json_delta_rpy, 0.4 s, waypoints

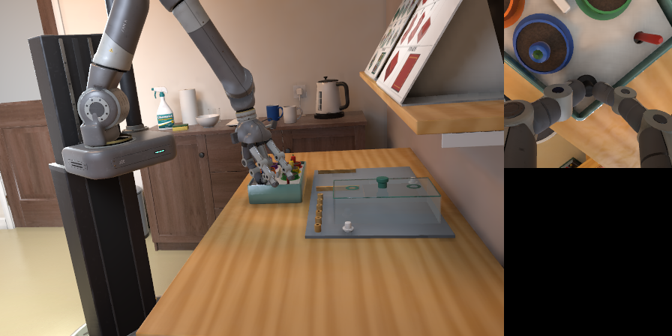R 383 291 79, 13 7 -99, 97 -22 11, 7, tips 0 -15 174, 30 105 171, 0 15 177, -30 108 170. Base. Camera 1184 -564 422, -67 69 -26, 73 68 -9

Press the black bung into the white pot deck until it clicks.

{"arm": {"position": {"x": -2.3, "y": 0.8, "z": -10.5}, "rotation": {"roll": 0.0, "pitch": -2.7, "yaw": 0.0}, "grip": 0.00, "thumb": {"thumb_x": 0.0, "thumb_y": 24.4, "thumb_z": -12.3}, "index": {"index_x": 0.0, "index_y": -6.9, "index_z": 4.2}, "middle": {"middle_x": 0.0, "middle_y": -38.7, "middle_z": -23.0}, "ring": {"ring_x": 0.0, "ring_y": -0.9, "ring_z": 0.9}}}
